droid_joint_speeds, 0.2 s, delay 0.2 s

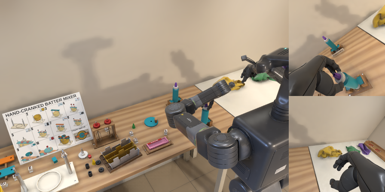R joints 43 57 -21 123 38 -103 82, 469 -355 288, 28 17 -95, 69 -72 7, 30, tips 15 24 124, 23 69 125, 6 69 126, -10 40 66, -21 39 60. L joints 75 0 -82 87 37 -96 87, 479 -101 166, 0 0 -100, -99 -11 0, 24, tips 16 -26 124, 24 -66 126, 5 -63 125, -10 -43 56, -22 -41 51. Torso joints 377. Base. Camera -386 677 1059, 74 -33 -58, -43 -90 -4

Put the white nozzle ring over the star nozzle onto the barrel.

[-0.01, 0.01, 0.01, 0.00, 0.01, 0.01, 0.00, 0.68, 0.000, 0.000, 0.000, 0.000, 0.000, 0.000, 0.000, 0.000, 0.000, 0.000, 0.000, 0.000, 0.000, 0.000, 0.000, 0.02, 0.46, 0.04, 0.10, 0.67, 1.24, -1.98, 0.90, 0.005, -0.023, -0.010, 0.000, 0.010, -0.006, -0.002, 0.013, -0.006, 0.000, 0.000, 0.000, 0.000, 0.000, 0.000, 0.000, 0.000, 0.000, 0.00]
